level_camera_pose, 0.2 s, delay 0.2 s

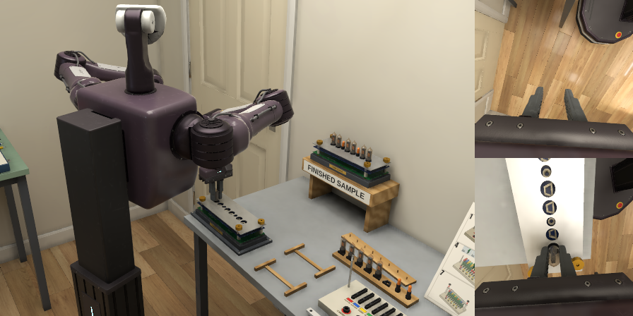R -68 854 1515, 0 100 0, -82 0 -57, 17. L -307 779 1733, 0 100 0, -62 0 -78, 36. Base. Camera 1741, 0 42 91, 100 -1 0
R483713629500600500418500443017 L423695683500600500438500422036 B500500500

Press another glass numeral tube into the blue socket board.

R483713629500600500418500442034
